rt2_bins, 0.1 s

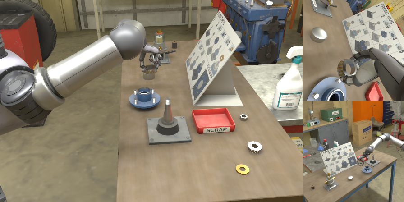R 580 -11 129, 0 0 -100, 99 -13 0, 45, tips 13 11 104, 20 68 105, 5 69 105, -8 36 47. Base. Camera -87 -842 619, 54 66 -52, 77 -64 -3

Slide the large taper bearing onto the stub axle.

0 120 111 133 128 128 128 159 128 128 128 128 128 128 128 128 128 128 128 128 128 128 128
